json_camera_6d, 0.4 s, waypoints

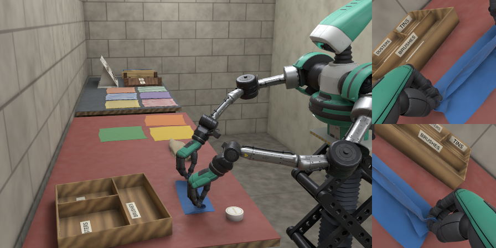R 8 201 1463, 3 98 18, -91 10 -40, 0, tips 17 45 123, 23 57 126, 4 53 125, -12 49 121, -28 51 109. L 46 261 1259, 0 94 35, 100 3 -9, 0, tips 12 -44 124, 21 -48 125, 3 -50 126, -13 -47 122, -27 -49 109. Base. Camera 641, 0 -96 -28
{"right": {"position": [0.008, 0.201, 1.463], "rotation": [0.410, 0.146, -0.900, -0.911, 0.103, -0.399], "gripper": 0.000, "thumb": [0.017, 0.045, 0.123], "index": [0.023, 0.057, 0.126], "middle": [0.004, 0.053, 0.125], "ring": [-0.012, 0.049, 0.121], "little": [-0.028, 0.051, 0.109]}, "left": {"position": [0.046, 0.261, 1.259], "rotation": [0.097, -0.349, 0.932, 0.995, 0.032, -0.092], "gripper": 0.000, "thumb": [0.012, -0.044, 0.124], "index": [0.021, -0.048, 0.125], "middle": [0.003, -0.050, 0.126], "ring": [-0.013, -0.047, 0.122], "little": [-0.027, -0.049, 0.109]}, "base": [0.000, 0.000, 0.000]}

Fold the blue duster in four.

{"right": {"position": [0.029, 0.210, 1.469], "rotation": [0.409, 0.152, -0.900, -0.912, 0.108, -0.396], "gripper": 0.000, "thumb": [0.018, 0.065, 0.113], "index": [0.020, 0.041, 0.120], "middle": [0.004, 0.047, 0.122], "ring": [-0.012, 0.049, 0.121], "little": [-0.028, 0.051, 0.109]}, "left": {"position": [0.067, 0.270, 1.265], "rotation": [0.098, -0.348, 0.932, 0.995, 0.029, -0.093], "gripper": 0.000, "thumb": [0.018, -0.069, 0.112], "index": [0.019, -0.033, 0.117], "middle": [0.005, -0.041, 0.121], "ring": [-0.013, -0.048, 0.121], "little": [-0.027, -0.049, 0.109]}, "base": [0.000, 0.000, 0.000]}
